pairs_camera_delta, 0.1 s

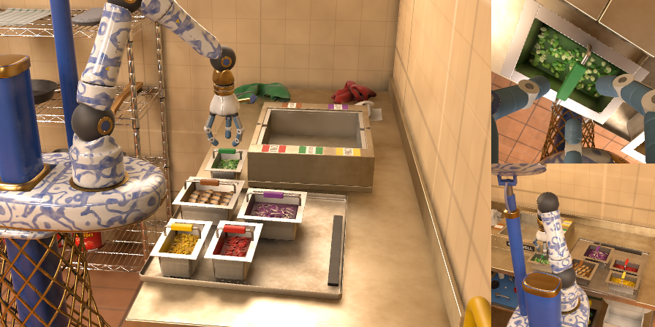R -58 -73 1888, 2 89 45, -14 45 -88, 50, tips 0 -33 147, 28 16 147, -28 17 147. Base. Camera 814, -1 -92 -40

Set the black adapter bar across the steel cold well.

position x=+0 y=-10 z=-4 rotation rx=-0.1 ry=-0.1 rz=+0.1 grip=-1 thumb thumb_x=+0 thumb_y=+1 thumb_z=+0 index index_x=+0 index_y=+0 index_z=+0 middle middle_x=+0 middle_y=+0 middle_z=+0 | base forward=+0 left=+0 turn_left=+0.0
